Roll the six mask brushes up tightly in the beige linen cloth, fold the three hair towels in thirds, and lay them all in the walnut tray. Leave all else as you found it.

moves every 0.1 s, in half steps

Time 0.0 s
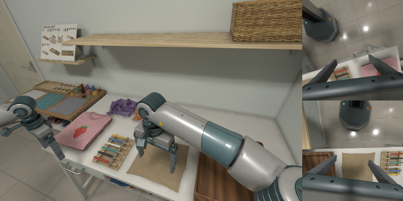C533 R495627334500600500415500552128e556572275 L373637360500600500415500552128e301587317

R501498498 L499498496
B504500503
B513501509
B526502518
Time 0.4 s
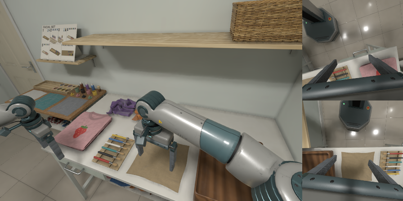C533 R495626337500600500414500551128e556572278 L371637361500600500414500551128e301587318

B539504525
B548504531
B552505534
B551505535
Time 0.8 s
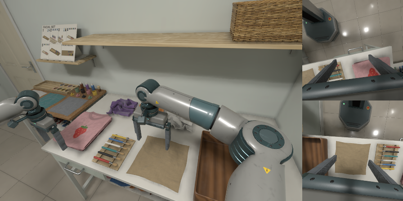C533 R492627362500600499410500543128e557572305 L367637374500600499410500543128e300586323

R499494490 B547505532
B539504527
B528503520
B515501511
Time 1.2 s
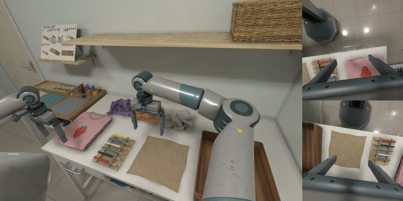C533 R487627379500600499407500536128e557572330 L361637383500600499407500536128e299588327

hold
hold
hold
hold
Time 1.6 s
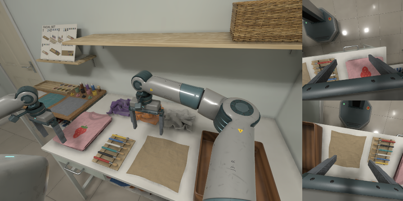C533 R487626378500600500407500536128e557572331 L361637381500600500407500536128e299588327

hold
hold
hold
hold
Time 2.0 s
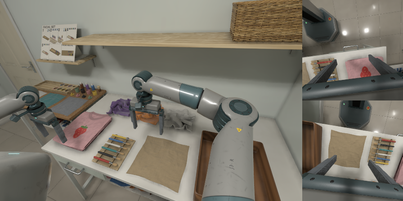C533 R487627378500600500407500536128e557572331 L361637382500600500407500536128e299587327

hold
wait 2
E490504
E467512
E441521
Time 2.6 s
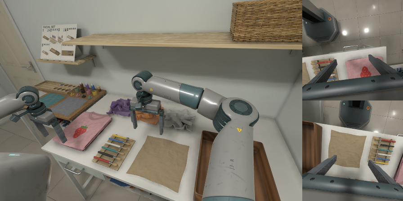C533 R487627378500600500407500536128e557572331 L361637382500600500407500536128e299587328

E428525
E438522
hold
hold
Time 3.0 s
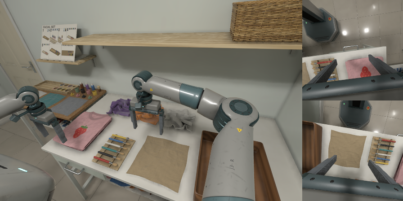C533 R487627378500600500407500536128e557572331 L361637382500600500407500536128e299587328

hold
hold
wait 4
R498498494499500503500
R493500492498502507500
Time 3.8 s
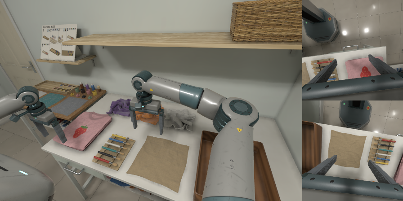C533 R487627378500600500407500536128e557572331 L361637382500600500407500536128e299587327

R482502488496504512500e507506497
R475504484496508517500e509508496
R466502479493510522500e513510495
R458500474490514530500e519516493
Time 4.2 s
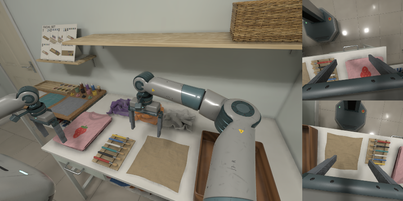C533 R483627376492600497408493540128e558573331 L361637382500600500407500536128e299587328

R449498468488516535500e522520491
R441492465484520541500e524522491
R434486461481522544500e529524487
R429474461476526550500e531528486
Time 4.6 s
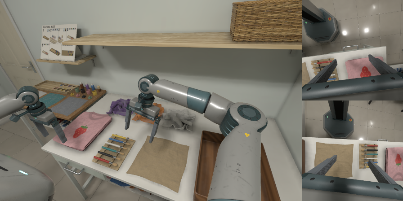C533 R474627371470595491416478550128e563576329 L361637382500600500407500536128e299587328

R425464461473530553500e536532482
R425448462469536557500e536534482
R426434464463540559500e539536479
R431420471456544564500e542540475
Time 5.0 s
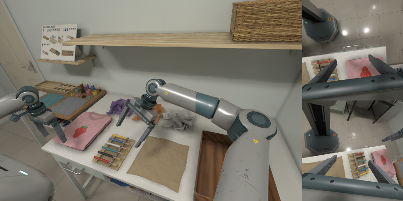C533 R461620365441579485436466569128e569581326 L361637382500600500407500536128e299587327

R438406479451546566500e543542473
R450392492445550568500e547540467
R464380506439552569500e546540465
R483374522432554569500e548546462
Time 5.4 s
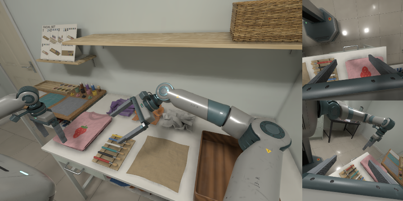C533 R452604364413547487471472592128e576586320 L361637382500600500407500536128e299587327

R503372540426556569500e547548460 Le500494500
R525372559422556571500e546548459
R544380575420556572500e544546457
R565390591418556570500e543540456
